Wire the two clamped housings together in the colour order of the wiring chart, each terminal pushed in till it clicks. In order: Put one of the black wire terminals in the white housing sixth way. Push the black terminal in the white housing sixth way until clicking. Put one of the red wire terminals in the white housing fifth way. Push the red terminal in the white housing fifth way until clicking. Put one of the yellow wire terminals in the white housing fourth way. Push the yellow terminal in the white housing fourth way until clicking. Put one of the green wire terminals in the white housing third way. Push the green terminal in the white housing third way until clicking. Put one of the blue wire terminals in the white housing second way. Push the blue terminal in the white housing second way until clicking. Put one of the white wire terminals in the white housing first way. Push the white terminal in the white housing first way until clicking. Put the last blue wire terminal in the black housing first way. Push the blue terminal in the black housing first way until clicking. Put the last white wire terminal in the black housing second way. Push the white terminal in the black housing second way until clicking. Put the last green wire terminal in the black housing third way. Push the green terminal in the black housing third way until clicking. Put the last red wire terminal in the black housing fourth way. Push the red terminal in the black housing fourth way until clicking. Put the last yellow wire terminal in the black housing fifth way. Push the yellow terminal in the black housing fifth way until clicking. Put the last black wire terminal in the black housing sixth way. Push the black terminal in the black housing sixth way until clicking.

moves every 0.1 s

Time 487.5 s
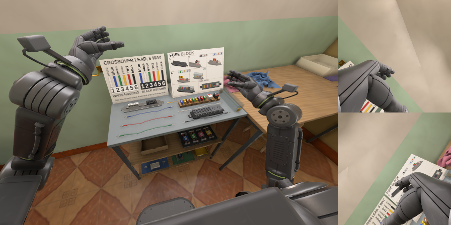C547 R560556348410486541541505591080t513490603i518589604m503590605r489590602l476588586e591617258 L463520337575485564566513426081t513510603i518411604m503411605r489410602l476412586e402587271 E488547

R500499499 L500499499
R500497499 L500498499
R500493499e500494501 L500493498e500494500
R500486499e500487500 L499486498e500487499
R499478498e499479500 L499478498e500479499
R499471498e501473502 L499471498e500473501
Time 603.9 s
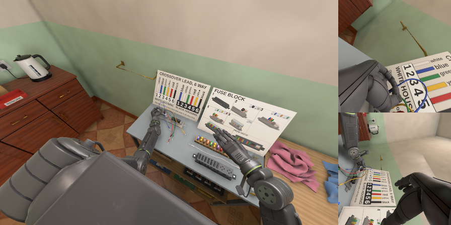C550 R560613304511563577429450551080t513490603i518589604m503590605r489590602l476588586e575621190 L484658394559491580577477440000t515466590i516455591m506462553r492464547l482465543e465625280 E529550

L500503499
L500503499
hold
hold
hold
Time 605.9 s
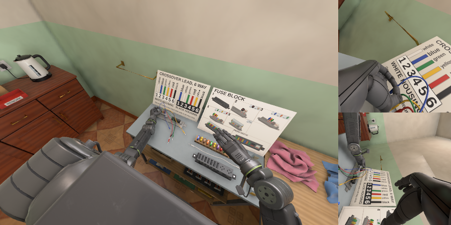C550 R560613304511563577429450551080t513490603i518589604m503590605r489590602l476588586e575621190 L485658393577506564564490424000t516467591i516455592m506462553r492464547l482465543e450624283 E529550

L498500497498527521500i502511493
L497501496497525520500t500489493
L497502496498518515500m500500499
L497503497
L498504498t500489493
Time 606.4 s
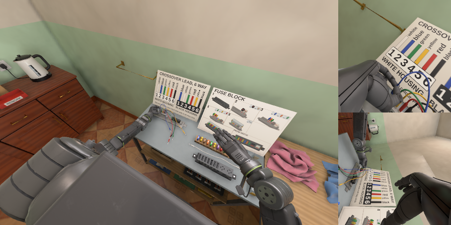C550 R560613304511563577429450551080t513490603i518589604m503590605r489590602l476588586e575621190 L485659392588526539541500409000t516467591i516455592m506462553r492464547l482465543e432616292 E529550

L500504498
L500504498
L499504498
hold
hold
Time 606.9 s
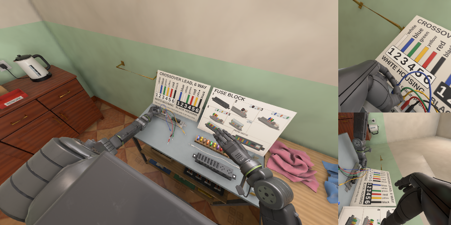C550 R560613304511563577429450551080t513490603i518589604m503590605r489590602l476588586e575621190 L485660392588527538539501408000t517467591i516455592m506462552r492464547l482465543e432615293 E529550

hold
L499501498t498492495i501508495
L499501497t498494496i501506496
L499500497t498495497i501505497
Lt499496498i501504498m500500501l500500501
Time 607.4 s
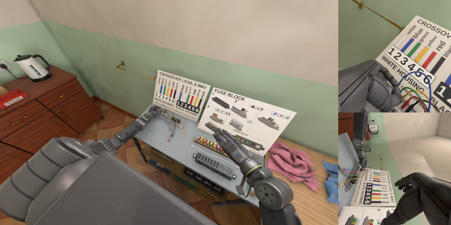C550 R560613304511563577429450551080t513490603i518589604m503590605r489590602l476588586e575621190 L485660392588527538539501408000t516468591i516455592m506462552r492464547l482465543e431615293 E529550

Lm500500502r500501501
Lt499497499i500503499m500501503r500501502l501501502
Lm500501504r500501503l501501503
Li500502499r500501503
L500499499t499497499m500500503r500501503l500501502
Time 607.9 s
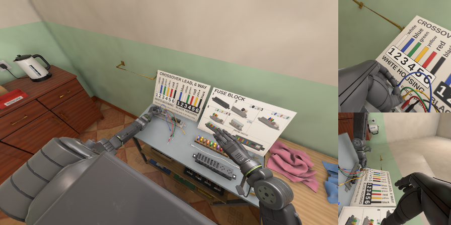C550 R560613304511563577429450551080t513490603i518589604m503590605r489590602l476588586e575621190 L485660391588528538539500408000t516468591i516454592m506463557r492465550l482466546e431615292 E529550

L500497499l500500502
L501495499m500500502
L501493499r500500501l500500501
L502491500m499500502r500500501
L502489500
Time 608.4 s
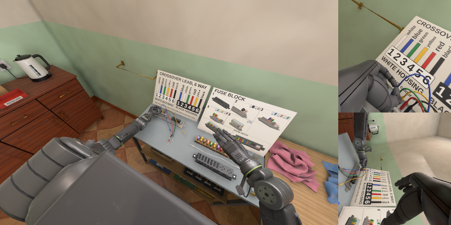C550 R560613304511563577429451551080t513490603i518589604m503590605r489590602l476588586e575621190 L485658391588528538539500408000t514468592i516454592m506463559r492466553l482467548e431615291 E529550

Lt501498498
Lr500500501l501500501
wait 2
Lt500498500i500502499
Lt501495498i501505497r500500499l500500499
Lt501491495i502509494m500500498r500500498l500500498
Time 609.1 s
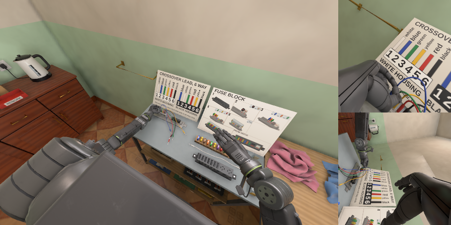C550 R560613304511563577429451551080t513490603i518589604m503590605r489590602l476588586e575621190 L486657392588528538539500408000t515466590i516455592m505464560r492466553l482467548e430615291 E529550

Lt502488493i503511492m500500497
L500501499r500500498l500500498
L500503499i503511492m500500497r500500498l500500498
L499505498r500500498
L499507498m500500497r500500498l500499498
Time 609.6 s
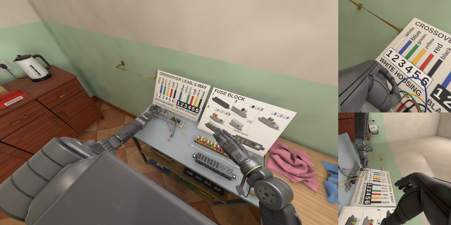C550 R560613304511563577429450551080t513490603i518589604m503590605r489590602l476588586e575621190 L486657392588527538539501408000t515465590i516456591m505463556r492466550l482467545e430615292 E529550

L499509498r500500498
L499511498r500500498l500499498
L499511498m500499499r500499498
L498511499l500499499
Lm500499499
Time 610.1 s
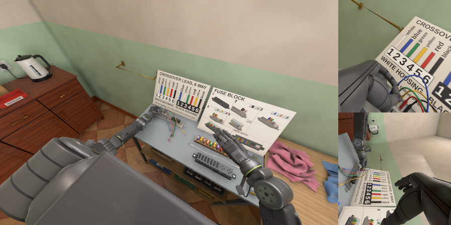C550 R560613304511563577429450551080t513490603i518589604m503590605r489590602l476588586e575621191 L485659392589527538539501408000t515466589i516456591m505463553r492465547l482465543e431615293 E529550

Lr499499499
hold
L499506499
hold
hold
L499503499
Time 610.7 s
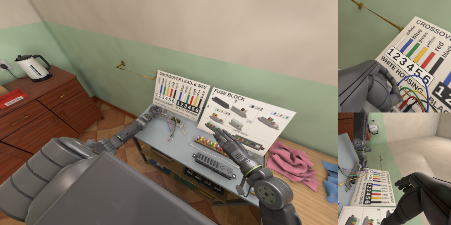C550 R560613304511563577429450551080t513490603i518589604m503590605r489590602l476588586e575621191 L485659392588527538539501408000t515466589i516456591m505462553r491464547l482465543e431615293 E529550

L499501499
L499499500
L499497500
L499496500
L499495499
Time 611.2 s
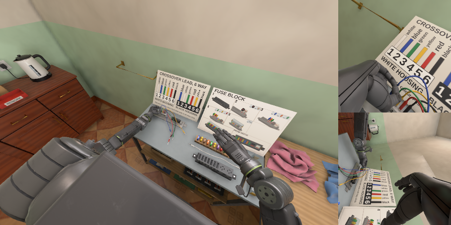C550 R560613304511563577429451551080t513490603i518589604m503590605r489590602l476588586e575621190 L485659391588528538539500408000t515466590i516456591m505462553r491464547l482465543e431615292 E529550

hold
Lt501490494i502510493
Lt502489493i503511492
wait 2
Lt501490494i502510494r500500501
Lt501497497i501503497m500501504r500500503l500500502
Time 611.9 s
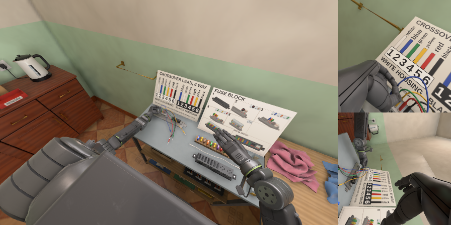C550 R560613304511563577429451551080t513490603i518589604m503590605r489590602l476588586e575621190 L485658391588528538539500408000t515466590i516456592m505462553r491464547l482465543e430615291 E529550

Lt500505500i499495500m500501508r500502507l501503504
Lt500508500i499492500m500501506r500501505l501502506
Lt500508501i498491501
Lm500500502r500500502l500500503
Lt500502501i500498500
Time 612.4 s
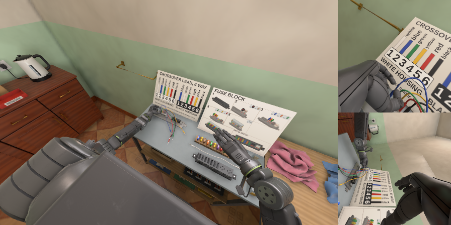C550 R560613304511563577429451551080t513490603i518589604m503590605r489590602l476588586e575621190 L485658391588528538539500408006t514474591i515447592m505464560r491466554l482467549e430615292 E529550

Lm500500502r500500502
L497499498500501500500m500500502r500500501
L492497496500503500500
L485493495500506501500
L478488493499509503500
L473480491498514508500
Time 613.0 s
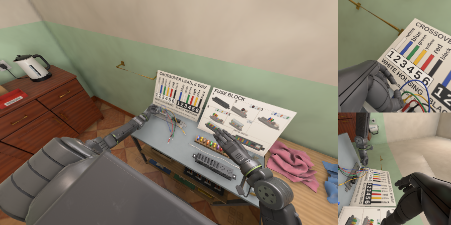C550 R560613304511563577429450551080t513490603i518589604m503590605r489590602l476588586e575621190 L482656390590529533535501406006t515474591i515447592m505464562r491466555l482467550e424612293 E529550

L470471489498518514500
L477465483499520520500
L493464475503520525500
L514468464506519529500
L535472454510517531500
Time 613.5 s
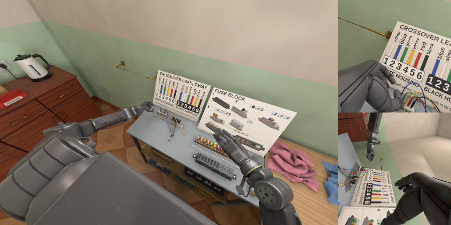C550 R560613304511563577429451551080t513490603i518589604m503590605r489590602l476588586e575621190 L476645383584552512510507401006t515474591i515447592m505464562r491466555l482467550e406591298 E529550

L550478446512515531500e489490494
L558483441513513529500e498502495
L561488439513512527500
L562491438513511525500
L563495438512511523500
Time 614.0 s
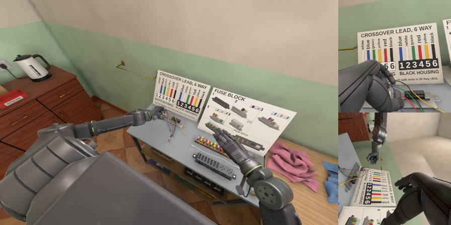C550 R560613304511563577429451551080t513490603i518589604m503590605r489590602l476588586e575621190 L497640361559580510487522403006t515474591i515447592m505464562r491466555l482467550e405592297 E529550

L563499438511510522500
L562505439510510522500e546541501
L561512439510510521500e553543498
L557524444509509519500e556542492
L550538450507507516500e553539485
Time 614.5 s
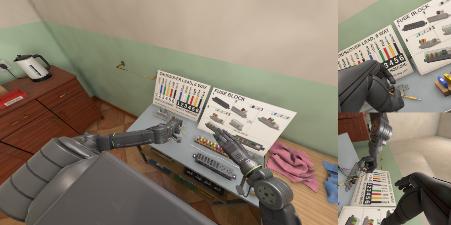C550 R560613304511563577429451551080t513490603i518589604m503590605r489590602l476588586e575621190 L520644337535592516466529410006t515474591i515447592m505464562r491466555l482467550e422609296 E529550

L540545460506505512500
L530546469504504509500
L520536478503503506500
L510522487
hold
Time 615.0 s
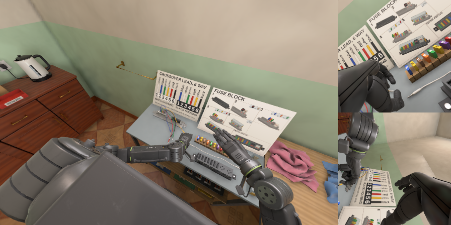C550 R560613304511563577429450551080t513490603i518589604m503590605r489590602l476588586e575621190 L532660326523595521458529414006t515474591i515447592m505464562r491466555l482467550e436619289 E529550

hold
hold
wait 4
L499499501
hold
hold
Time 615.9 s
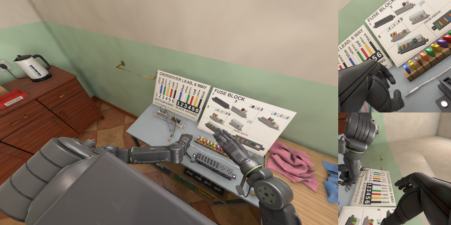C550 R560613304511563577429450551080t513490603i518589604m503590605r489590602l476588586e575621190 L532661326523595520458529414006t515474591i515447592m505464562r491466555l482467550e436619289 E529550

L499500499
L499500499
hold
L501501499500499501500t500498500i500503500
L510509500498496505500t500497499i500503499
L520518500497492510500t501490495i502510495m500500498r500500499l500500499
L525524500496491512500t500500499i500502499m500499500r500500501l501500500
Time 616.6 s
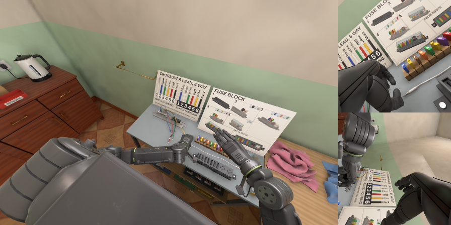C550 R560613304511563577429451551080t513490603i518589604m503590605r489590602l476588586e575621190 L534664326518596520460526412001t515471590i515451590m505464562r491466555l482467550e441620288 E529550

L522524499497492511500t501493497i501507497m500500499r500500499l500500499
L514521499498494507500t499503502i499496503m500500501r500500501l500500501
L506518499499497504500
L501515499e508501500
L500512499
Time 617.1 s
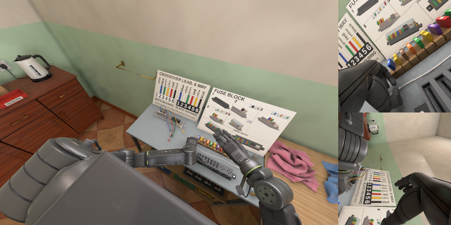C550 R560613304511563577429450551080t513490603i518589604m503590605r489590602l476588586e575621190 L539673326507598518464519409000t514470590i515451592m505464562r491466555l482467550e453623286 E529550

hold
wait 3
Lt501501501
L499500500
Lt500495501i500505500
Lt500495500
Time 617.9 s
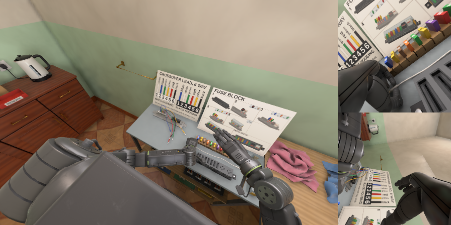C550 R560613304511563577429450551080t513490603i518589604m503590605r489590602l476588586e575621190 L540674326507598518464519409000t515470590i515451592m505464562r491466555l482467550e454623287 E529550

Li501505500
Lt500501499i500501499
Lt501499499i501504498m500500499r500500499l501500499
Lt501497498i501505497m500500497r500500497l501500498
Li501504498
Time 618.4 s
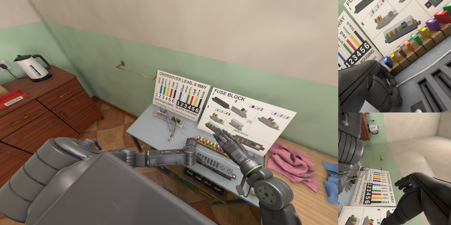C550 R560613304511563577429450551080t513490603i518589604m503590605r489590602l476588586e575621190 L540674326507598518464519409000t515468590i516454592m505464561r491466554l482467549e453623287 E529550

Lm500500497l500500498
Lm500500497r500500498l500500498
Lr500500498
hold
Lm500500498r500500498l500500498
L499499499t501494497i501506496
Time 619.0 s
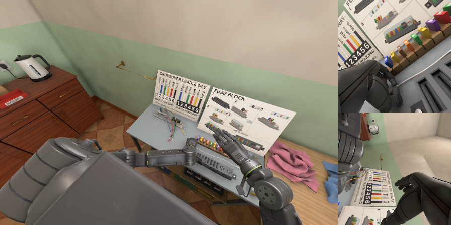C550 R560613304511563577429450551080t513490603i518589604m503590605r489590602l476588586e575621190 L540674326507598518464519409000t515468590i516454592m505464556r492466550l482467546e453623287 E529550

L499496499t501487493i502513491m500499499r500499498l500499499
L499492499t503480487i504519485m500499499l500499499
L499488499t503478485i504521483m500499498
L499486500r500499498l500499498
L499484500i505521483
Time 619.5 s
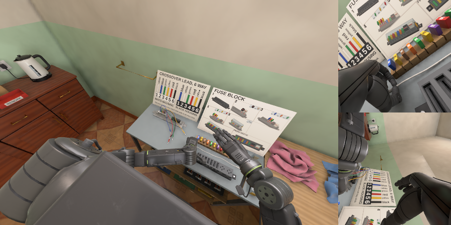C550 R560613304511563577429450551080t513490603i518589604m503590605r489590602l476588586e575621190 L539671326507598517464519409000t515466590i516454592m505462554r492465548l482465544e453623287 E529550

L500483500m500500499
L500486499t504479484i505521482r500499499
hold
hold
hold
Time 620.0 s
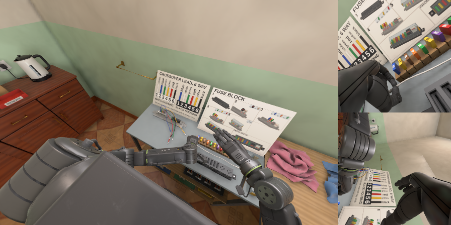C550 R560613304511563577429450551080t513490603i518589604m503590605r489590602l476588586e575621190 L540667326507598518464519409000t515466590i516454592m505462553r492464547l482465543e452623288 E529550

hold
L487494505500504500500
L472489510499509500500
L454482518498515501500e443477526
L442478522497518500500e429465532
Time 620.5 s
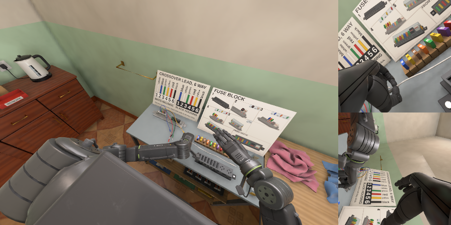C550 R560613304511563577429450551080t513490603i518589604m503590605r489590602l476588586e574621190 L531664329508598516455518412000t515466590i516455592m505462553r492464547l482465543e444620291 E529550

L432476525496519499500e420452533
L426476526495518497500e417440528
L423478526495515494500
L420482526494511491500
L419486526493506487500
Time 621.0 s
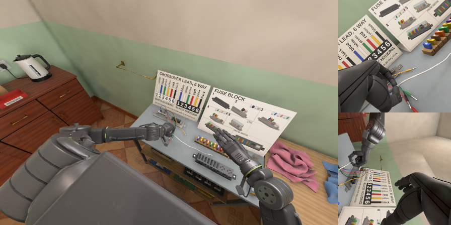C550 R560613304511563577429450551080t513490603i518589604m503590605r489590602l476588586e575621190 L502656339517598507439516423000t515466590i516455592m505462553r492464547l482465543e412598300 E529550

L417489526492502485500
L417491525492498483500
L417494525491496482500
L418496524491494480500
L417497524491492479500
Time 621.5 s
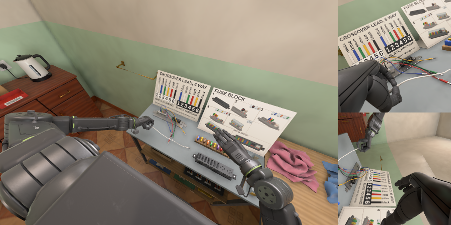C550 R560613304511563577429450551080t513490603i518589604m503590605r489590602l476588586e575621190 L470653349541591497446522419000t515466590i516455592m505462553r492464547l482465543e394574296 E529550

L417498524491489477500
L417497526492486475500
L423496527494483473500
L432495526496479472500
L450495524497476473500
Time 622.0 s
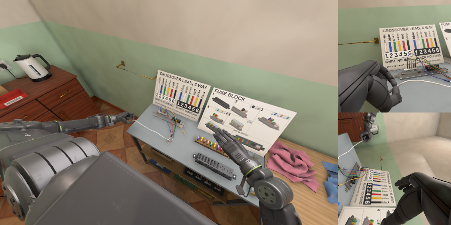C550 R560613304511563577429451551080t513490603i518589604m503590605r489590602l476588586e575621190 L441650360571571501473528408000t515466590i516455592m505462553r492464547l482465543e391575288 E529550

L468495522498474474500
L489495522499472475500
L506496523498471475500
L522497524497471475500
L534498525495471476500
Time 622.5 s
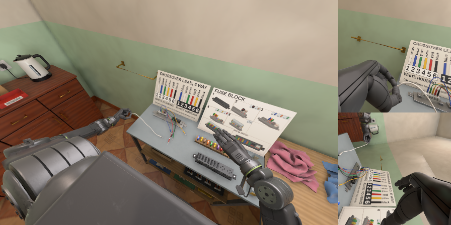C550 R560613304511563577429451551080t513490603i518589604m503590605r489590602l476588586e575621190 L440647371585544529518527405000t515466591i516455592m505462553r492464547l482465543e395589280 E529550

L545498526494471476500
L554498527493471476500
L560499528493472476500
L564501528493473475500
L565504527493473475500
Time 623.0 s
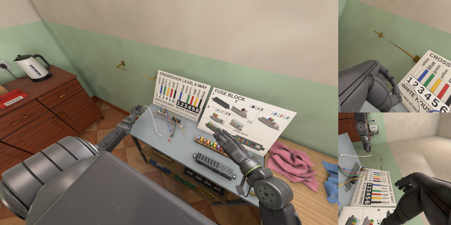C550 R560613304511563577429451551080t513490603i518589604m503590605r489590602l476588586e575621190 L459646384579519558558507419000t515467591i516455592m505462553r492464547l482465543e418615272 E529550

L565507526494475474500
L558513521495478476500
L549518517498482478500
L536521511500487481500
L525522508501491484500
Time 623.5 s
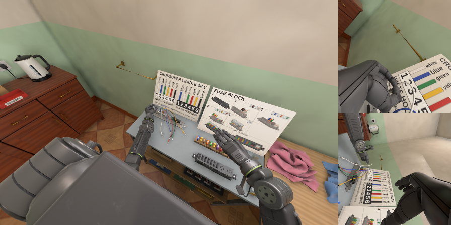C550 R560613304511563577429450551080t513490603i518589604m503590605r489590602l476588586e574621190 L477651393564499577576484437000t515466591i516455592m505462553r492464547l482465543e457627274 E529550

L516519505502494488500
L510515504502495491500
L506509502
hold
hold
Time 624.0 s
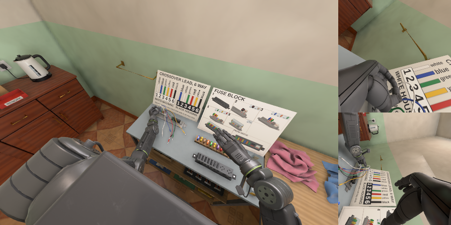C550 R560613304511563577429450551080t513490603i518589604m503590605r489590602l476588586e575621190 L480655394559491580577478441000t515466591i516455592m505462553r492464547l482465543e462625279 E529550

hold
hold
hold
hold
hold
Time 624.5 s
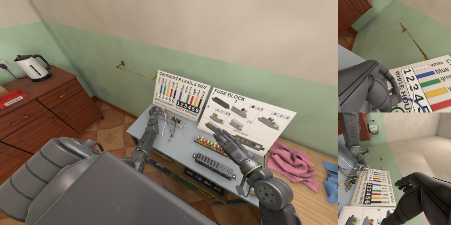C550 R560613304511563577429450551080t513490603i518589604m503590605r489590602l476588586e575621190 L480656394559491580577478441000t515466591i516455592m505462553r492464547l482465543e462625279 E529550

hold
hold
hold
hold
hold
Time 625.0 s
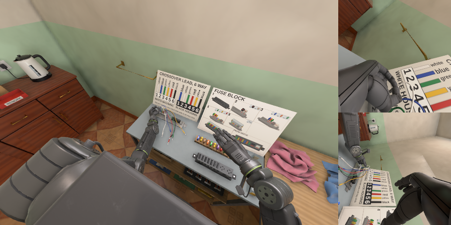C550 R560613304511563577429450551080t513490603i518589604m503590605r489590602l476588586e575621190 L480656394559491580577478441000t515466591i516455592m505462553r492464547l482465543e462625279 E529550

hold
hold
hold
hold
hold
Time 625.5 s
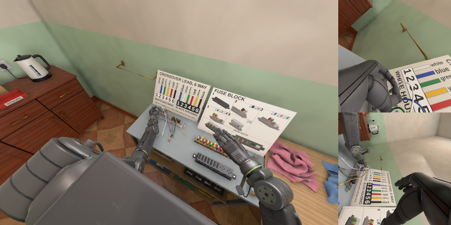C550 R560613304511563577429450551080t513490603i518589604m503590605r489590602l476588586e575621190 L480656394559491580577478441000t515466591i516454592m505462553r492464547l482465543e462625279 E529550

hold
hold
hold
hold
hold
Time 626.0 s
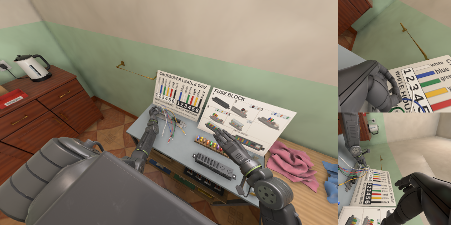C550 R560613304511563577429450551080t513490603i518589604m503590605r489590602l476588586e575621190 L480656394559491580577478441000t515466591i516454593m505462553r492464547l482465543e462625279 E529550

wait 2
L502502499
L504504500
L504505500
L503505500
L501505499
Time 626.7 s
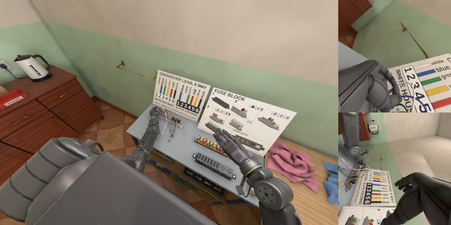C550 R560613304511563577429450551080t513490603i518589604m503590605r489590602l476588586e575621190 L481657394559491580577478441000t515466591i516454593m505462553r492464547l482465543e463625280 E529550

L500504499t504477482i506522481
L500504499
L500503499
L500503499
hold
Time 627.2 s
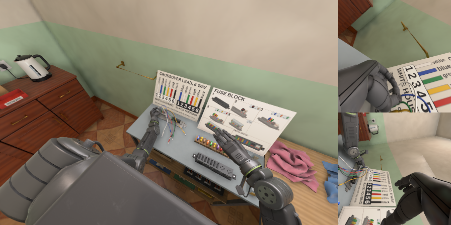C550 R560613304511563577429450551080t513490603i518589604m503590605r489590602l476588586e575621190 L482658395559491580577478441000t515466591i515454593m505462553r492464547l482465543e463625282 E529550

hold
hold
hold
hold
hold
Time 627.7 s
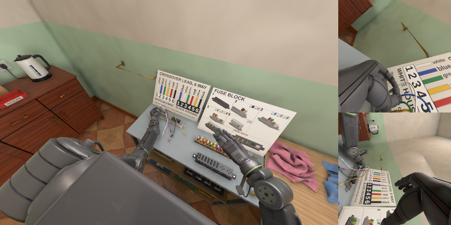C550 R560613304511563577429450551080t513490603i518589604m503590605r489590602l476588586e575621190 L482659395559491580577478441000t515466591i515454593m505462553r492464547l482465543e463625282 E529550

hold
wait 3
L499502498500501501500t503478483i505521482
L499502498499503502500t503481486i505519485
L499502498499508506500t502483488i504517487
L499501498498513510500t502484490i504516489
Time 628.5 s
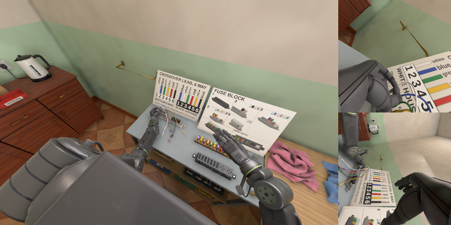C550 R560613304511563577429450551080t513490603i518589604m503590605r489590602l476588586e575621190 L482659395561493579576479438000t516467591i516454593m505462553r492464547l482465543e461625282 E529550

L498501497498518514500t501485491i503515490
L498501497498522517500t501486491i503514490
L498500496498525520500i503513491
L498500496498527521500t501487491
L497500495497527522500t501487492
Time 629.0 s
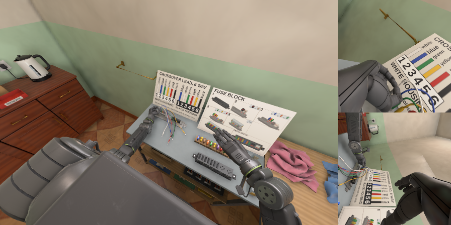C550 R560613304511563577429450551080t513490603i518589604m503590605r489590602l476588586e575621190 L483659394581510558559493419000t516467592i516455593m505462553r492464547l482465543e443622286 E529550

L497501495497525520500i503512492
L496503496498518515500
hold
L498504497t500488492
L500504497
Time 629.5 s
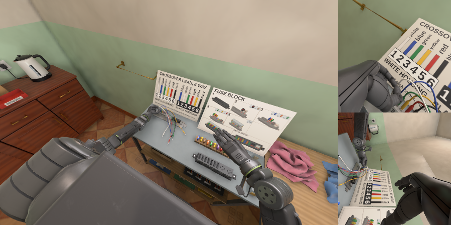C550 R560613304511563577429450551080t513490603i518589604m503590605r489590602l476588586e575621190 L482660392588527539540501408000t516467592i515454593m505462553r492464547l482465543e430614293 E529550

L500504498
L499503498
L498503498
hold
hold
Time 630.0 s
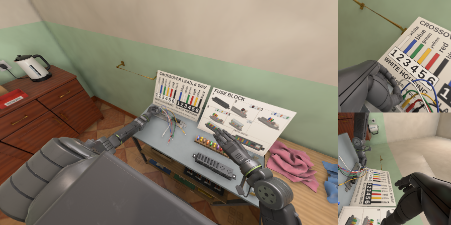C550 R560613304511563577429450551080t513490603i518589604m503590605r489590602l476588586e575621190 L482660392588527538539501408000t516467592i515454593m505462553r492464547l482465543e430614294 E529550

hold
L500501499
Lt499490495i502510494
L501500500t499492496i502508495
Lt498494496i501506496
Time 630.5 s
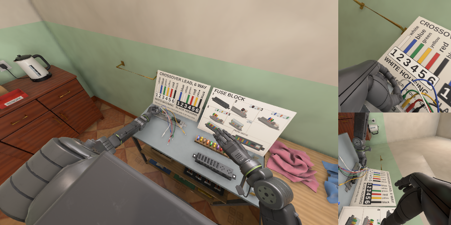C550 R560613304511563577429450551080t513490603i518589604m503590605r489590602l476588586e575621190 L483660392588527538539500408000t516467592i517455593m505462553r492464547l482465543e430614294 E529550

Lt498495497m500500501r500500501
L500499499i499504497m500500502r500501502l501500501
Lt499495498i501504498m500500503l501501502
Lt499496498m500501503r500501503l501501503
L500499499i501504498m500501503
